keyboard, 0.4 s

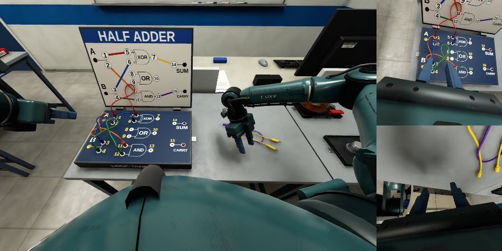R 232 465 285, 39 81 -44, 75 0 66, 50. L -358 282 278, 8 77 63, 99 0 -13, 30. Base. Head -13 50. Camera 535, 0 76 64, 100 0 0

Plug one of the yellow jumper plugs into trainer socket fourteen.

B 22 -53 0.0
